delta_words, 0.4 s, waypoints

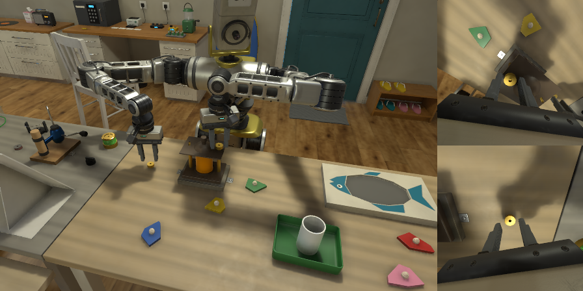R -240 614 783, 1 100 0, -100 1 0, 36. L 8 509 723, 0 100 0, -98 0 -21, 34. Base. Camera 659, 1 58 81, 100 -1 0

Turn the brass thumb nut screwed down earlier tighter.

R right 1 down 24 L right 0 ccw 52 B500500500
